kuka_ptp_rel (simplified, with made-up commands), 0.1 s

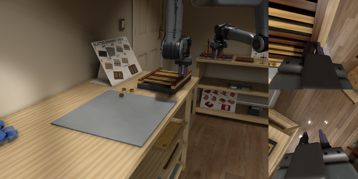R joints -14 8 10 114 -5 -83 3, 408 -378 144, 29 -20 -94, -10 -98 18, 40. L joints -4 4 -45 99 0 -93 -8, 292 -8 70, 0 0 -100, -79 -61 0, 21. Torso joints 669. Base. Camera -882 873 469, 86 -40 -32, -42 -91 0

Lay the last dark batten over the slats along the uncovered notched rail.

L: PTP_REL {A1 0.03, A2 -0.04, A3 0.01, A4 -0.24, A5 -0.01, A6 0.20, A7 -0.01}
L: GRIP(0.0)
